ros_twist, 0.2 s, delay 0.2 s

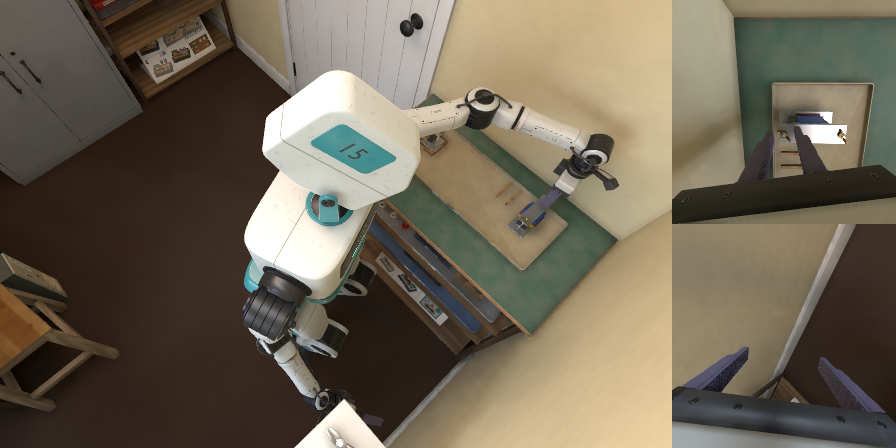R 344 -300 412, 62 14 -77, -78 11 -61, 128. L 571 466 889, 0 1 -100, -23 -97 0, 38. Base. Camera 257 -356 2038, -18 37 -91, 90 44 0

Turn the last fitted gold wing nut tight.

right_twist: {linear: {x: 0.000, y: 0.000, z: 0.000}, angular: {x: 0.00, y: 0.00, z: 0.00}}
right_gripper: {position: 0.128}
left_twist: {linear: {x: 0.000, y: 0.000, z: 0.000}, angular: {x: 0.00, y: 0.00, z: -1.78}}
left_gripper: {position: 0.000}
cmd_vel: {linear: {x: 0.000, y: 0.000}, angular: {z: 0.00}}
